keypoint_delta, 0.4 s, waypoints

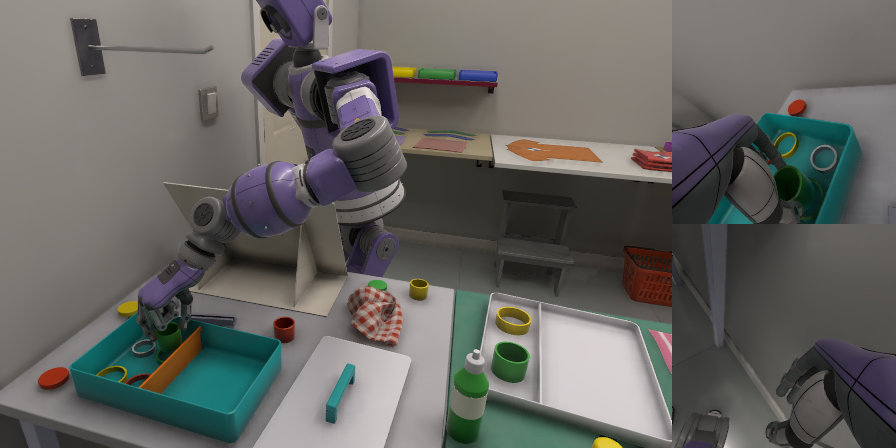R -224 704 1271, 40 92 4, -91 40 -8, 30, tips 15 24 124, 21 69 126, 4 69 125, -12 70 122. L -292 499 658, 0 100 0, 80 0 60, 22, tips 15 -22 124, 15 -72 125, 7 -45 63, -10 -42 56. Base. Camera 1388, 1 40 92, 100 -2 0

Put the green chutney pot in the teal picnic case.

R500499500t500500500i500500500m500499500r500500500 L501528500487499492512499510t501483496i501517496m500500500r500500501 B500500501
